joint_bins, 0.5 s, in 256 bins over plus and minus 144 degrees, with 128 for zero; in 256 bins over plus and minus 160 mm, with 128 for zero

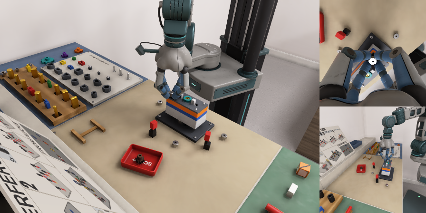R joints -9 -46 -1 112 1 69 -140, 403 282 112, 0 0 -100, -97 -26 0, 19, tips 0 -18 157, 18 0 157, 0 19 157, -19 0 157. Torso joints 518. Base. Camera 740 841 537, -38 -71 -60, -89 45 3

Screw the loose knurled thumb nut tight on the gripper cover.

128 128 127 126 128 131 128 32 128 128 128 129 128 128 128 128 128 128 128 128 128 128 128 128
